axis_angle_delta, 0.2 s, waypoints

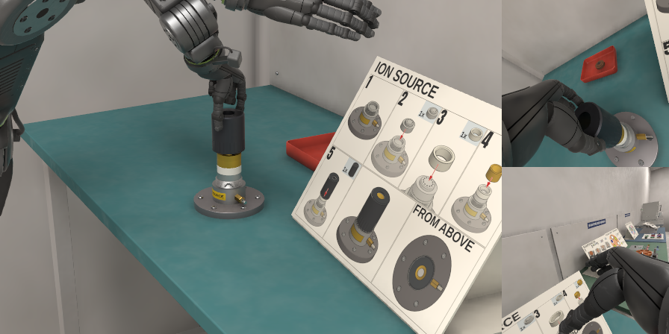R 514 -286 387, 80 16 -58, 36 -90 24, 81, tips 13 -10 103, 18 89 104, 3 90 105, -11 90 102, -24 88 86. L 502 64 159, 0 1 -100, -78 -62 0, 34, tips 13 -6 105, 13 -68 105, 5 -38 53, -8 -35 47, -18 -35 43. Base. Camera 47 -1139 575, 35 86 -37, 92 -38 0

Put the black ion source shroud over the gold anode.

right position: 0.0 0.0 0.0; rotation: -0.51 -0.86 0.04 0.1
left position: 0.1 0.0 -1.7; gripper: 1.9; thumb: 0.1 -2.4 -0.3; index: 0.2 2.3 -0.4; middle: 0.0 0.0 0.0; ring: 0.0 0.0 0.0; little: 0.1 0.1 0.1
base: 0.0 0.0 0.0
